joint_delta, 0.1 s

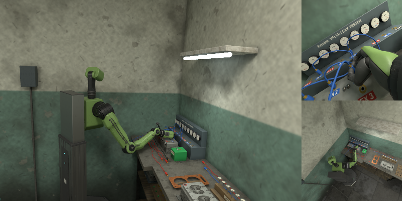R joints 22 19 90 -43 90, 701 -306 903, 81 39 -44, 45 -89 4, 2, tips 19 35 107, 19 57 110, 6 46 62, -10 44 55. Torso joints 636. Base. Camera -682 -1426 1513, 69 71 -16, 72 -69 5

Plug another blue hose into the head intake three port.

R494502496505497499t502527481i506474478m500500500r500500500 B500500500
